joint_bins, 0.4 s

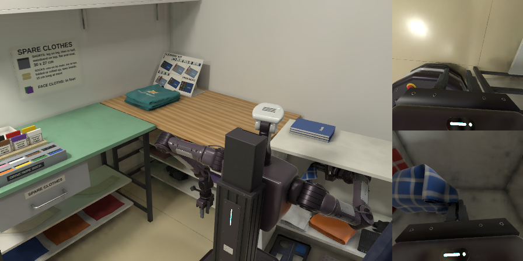R joints 51 36 -38 73 -57 27 -57, 633 -67 669, 25 95 -20, -2 21 98, 5. L joints 63 110 -120 136 -39 -29 10, 146 360 401, 0 0 -100, 100 0 0, 41. Torso joints 350. Base. Camera -1071 -521 1661, 71 56 -43, 63 -78 2

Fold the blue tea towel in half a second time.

128 128 128 128 128 128 128 10 128 128 128 128 128 128 128 94 128 128 128 128
